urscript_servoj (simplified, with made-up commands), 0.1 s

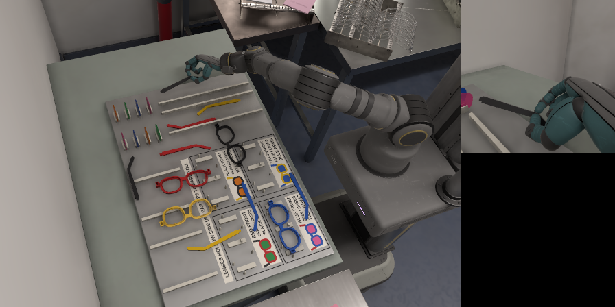R joints 17 66 -51 94 145 52 -64, 472 -433 49, 72 12 -69, 30 -94 15, 0, tips 14 32 90, 15 48 91, 6 37 56. Torso joints 569. Base. Camera 755 419 1088, -25 -46 -85, -93 35 9
servoj([0.3044, 1.1515, -0.8971, 1.6476, 2.5222, 0.9161, -1.1161])
rq_move(255)
set_thumb([0.014, 0.032, 0.090])
set_index([0.015, 0.048, 0.091])
set_middle([0.006, 0.037, 0.056])
set_torso([0.569])
set_base([0.000, 0.000, 0.0000])

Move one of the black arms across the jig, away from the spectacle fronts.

servoj([0.3056, 1.1787, -0.8760, 1.6508, 2.5852, 0.9104, -1.1435])
rq_move(254)
set_thumb([0.015, 0.034, 0.089])
set_index([0.015, 0.047, 0.091])
